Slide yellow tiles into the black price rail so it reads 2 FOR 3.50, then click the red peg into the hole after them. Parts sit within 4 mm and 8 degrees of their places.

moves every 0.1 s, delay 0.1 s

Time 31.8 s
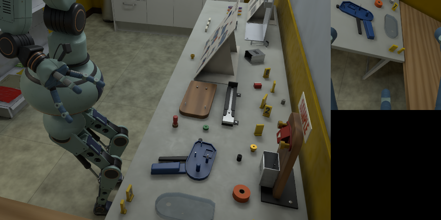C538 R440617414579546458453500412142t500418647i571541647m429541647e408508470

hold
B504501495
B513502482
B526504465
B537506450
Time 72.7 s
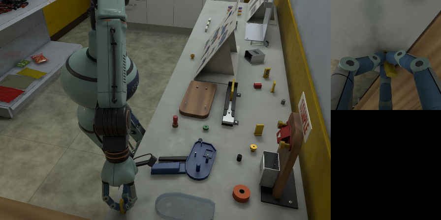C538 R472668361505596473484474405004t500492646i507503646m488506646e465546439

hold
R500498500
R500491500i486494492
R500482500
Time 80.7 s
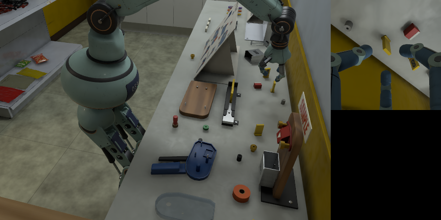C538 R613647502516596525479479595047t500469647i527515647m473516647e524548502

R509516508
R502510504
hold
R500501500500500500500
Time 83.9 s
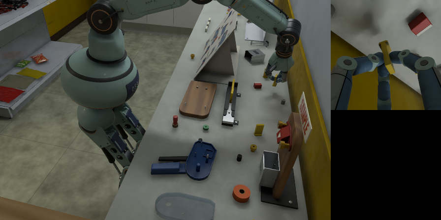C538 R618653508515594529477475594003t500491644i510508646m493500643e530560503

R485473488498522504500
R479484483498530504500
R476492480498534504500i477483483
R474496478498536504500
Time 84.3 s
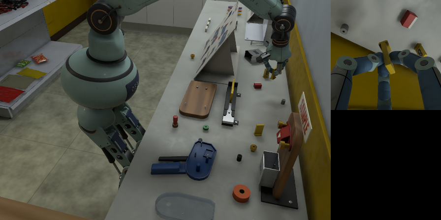C538 R610645501520596520518477596003t500491644i510508646m493500643e522544503

R475497479499536503500
R475497480499536501500
R475497479499537500500
R475497479500536500500
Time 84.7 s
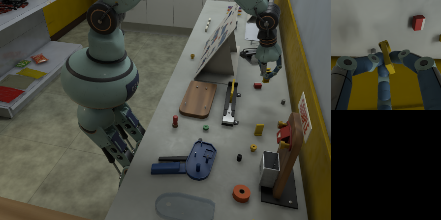C538 R601644492525597508560478577003t500491644i510507646m493500643e516536502

R475498479501536500500
R475498480502536499500t500517489i478482483m522492485
R475499480502536500500
R475500479502537501500t500516491
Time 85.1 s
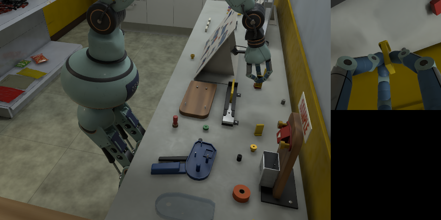C538 R588643482527596494593476528003t500491644i511507646m493500643e508527502

R476501479502537501500
R476502479502536501500t500516490
R476502479501536501500
R476502479500536501500
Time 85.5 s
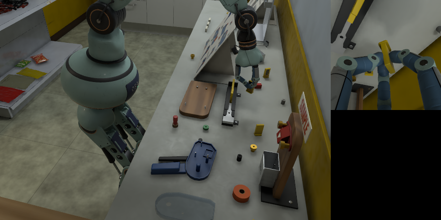C538 R579644473521597486595476482003t500491645i511507646m493499643e505524501

R476503479500537501500
R477503480499536501500
R476503479498537500500
R476503479497536499500
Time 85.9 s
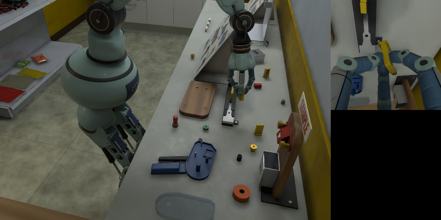C538 R568645464510597476572477435003t500491644i511507646m493499643e504524499

R477505480496535498500
R482513484496528498500
R488522490497519499500
R493524495498511500500
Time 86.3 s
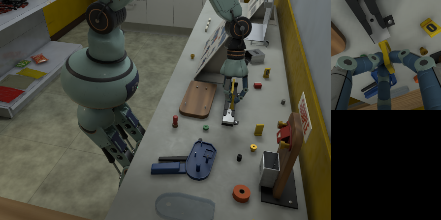C538 R559649456500595469536471411003t500491644i511507646m493499643e504525497

R498520498
R500512500
hold
hold
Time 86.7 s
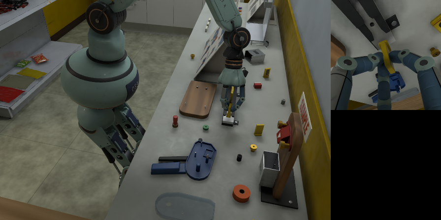C538 R558656455498595468530470409003t500491644i511507646m493499643e508529495

hold
R500502500500498500500
R501504501501495500500
R501505502501494501500
R501505502500494501500
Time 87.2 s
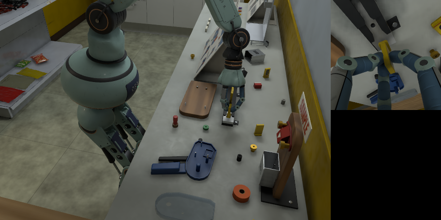C538 R558657455499595469533471410003t500491644i511507646m493499643e509530495

R502505503500494501500
R502505505500495501500
R502503508500497501500
R502501510
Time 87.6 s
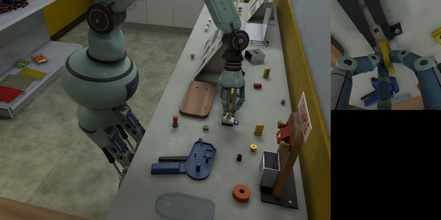C538 R559659457500595469542472414003t500491644i511507646m493499643e510531495

R502500511
R503500511
R502501508
R501501504
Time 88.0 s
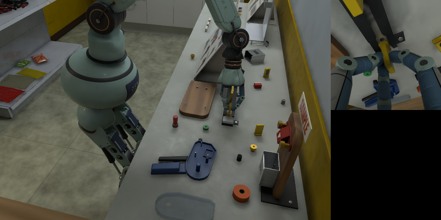C538 R560659462500595469542472414003t500491644i511507646m493499643e511531498

R501502502
R501502502
R501502505
R502500509
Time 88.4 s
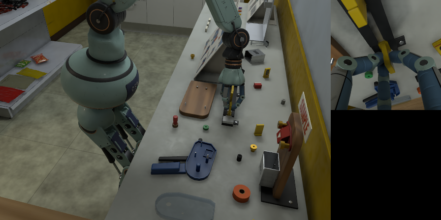C538 R561660463500595469542472414003t500491644i511507646m493500643e511531498

R503500515
R505500520
R506500522
R506500522
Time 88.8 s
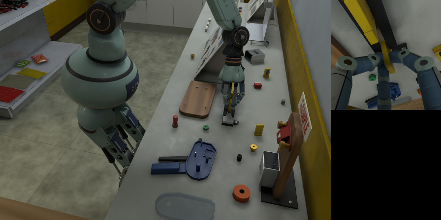C538 R562660470500595469542472414003t500491644i511507646m493499643e512531502

R504500517
R503500512
hold
hold
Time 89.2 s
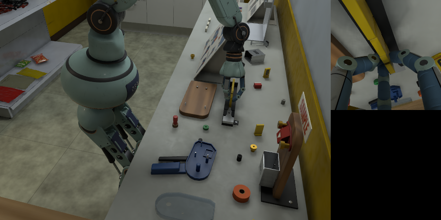C538 R564660476500595469542472414003t500491644i511507646m493499643e513531505

R500500500
hold
Rt500512493i482486488m517494489
R500499500t500504498i494495497m506498497
Rt500499500i501500500m499500500
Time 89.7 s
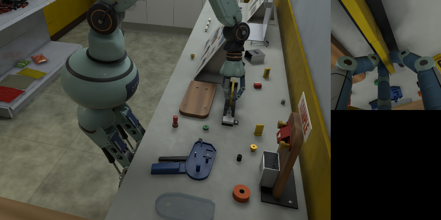C538 R564660476500595469542472414003t500491645i511507646m493500644e513531505

Rt500497500i502501500m497502500
R500498501t500495500i504502500m496503500
R500492503t500483501i514508499m484511502
R500484504t500483501i516508499m483513502
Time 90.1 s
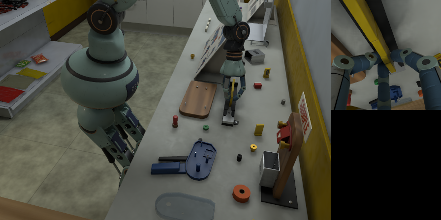C538 R564658477500595469542472414017t500483645i516510647m487503644e512530505

R502474502502501498500t500487501i511506500m486511502
R504469497504502495500i504502500m493507501
R508476479507505490500t500498501
R511487461511509485500t500499500
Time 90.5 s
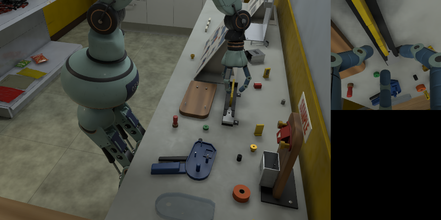C538 R566648474507596474537474411045t500470646i527516646m474514646e505523503

R514493450513510484500t500499500
R515496447512510485500
R514499448511511487500
R514502451510511489500
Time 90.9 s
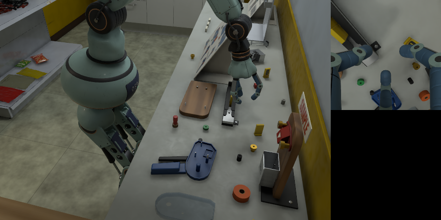C538 R572646456523597488520484403046t500469646i527516646m474515646e502524493

R514508457509509492500
R513513468507507494500
R511516482
R508515493501502498500
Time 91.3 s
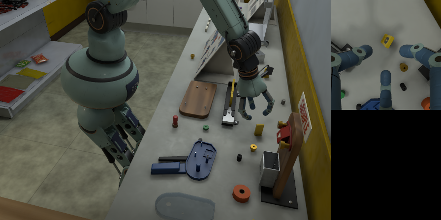C538 R578649439532595497506495400046t500469646i527516646m474515646e504532481

R504510499
R501504500500500500500
hold
hold
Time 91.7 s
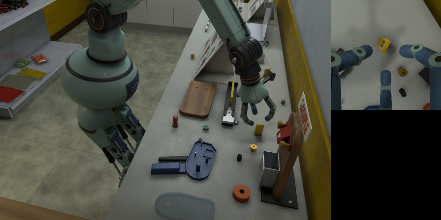C538 R580653438533594497505495400046t500469646i527516646m474515646e507536478

R502506500499501500500t500505500i496498500m504498500
R505513500499502500500
R507519500t500505500i496498500m504498500
R508522499500501500500t500505500i496498500m504498500
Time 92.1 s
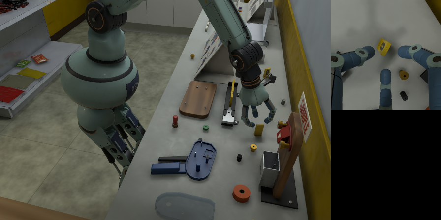C538 R581657438533594496504495400038t500473646i524514646m477513646e508538478

R507520499t500505500i496498500m504498500
R505516500t500505500i496498500m504498500
R503508500t500505500i496497500m504498500
R501503500t500505500i496497500m504498500
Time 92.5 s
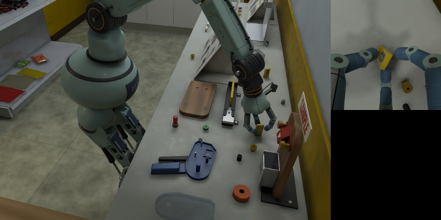C538 R584664438532595496503495400028t500479646i520512646m481511646e512544476

Rt500505500i496497500m504498500
R500500500t500505500i496498500m504497500
Rt500505500i496498500m504497500
Rt500505500i496498500m504497500
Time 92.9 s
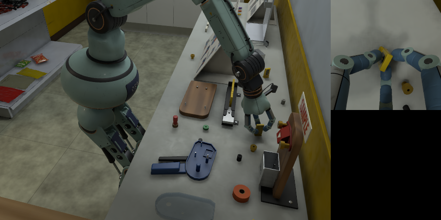C538 R584665438533594496503495400017t500485647i515509646m485509647e513545476

Rt500499500i496497500m504497500
Rt500504498i495496497m506497497
Rt500513493i486491491m515491491
Rt500521488i479487484m522487484
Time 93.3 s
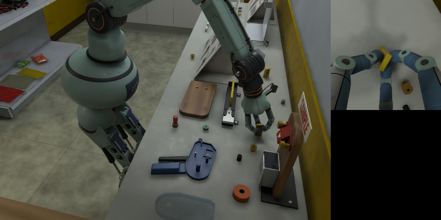C538 R584665438533594496503495400008t500487646i510507645m491507645e513545476

Rt500521488i479487484m521486483
Rt500521487i483486486m518486485
Rt500521488i482487486m517486486
hold
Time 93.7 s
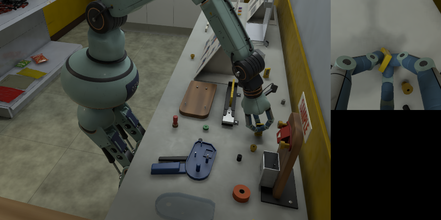C538 R584665438533594496503495400004t500488646i506507643m495507643e513545476

R500499500m516485486
R500492500
R500483500
R499472500t500520488m518486485
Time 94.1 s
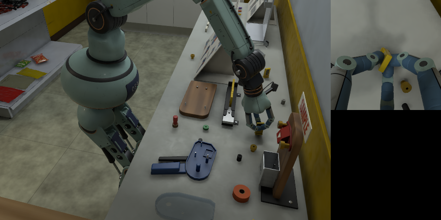C538 R584662438533594496503495400004t500489646i506507643m495507644e512544477

R498465502499497501500
R493466505497488502500
R488474509496480504500
R483483511495473506500
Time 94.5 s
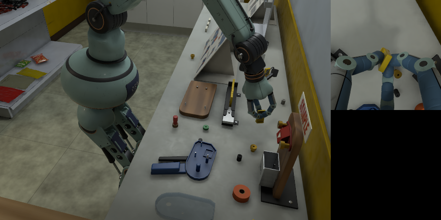C538 R582649439531595497515492401004t500489646i506507643m495507644e507536480

R480493513495468507500
R480498514497466506500
R481499514500466506500
R481500513505466506500
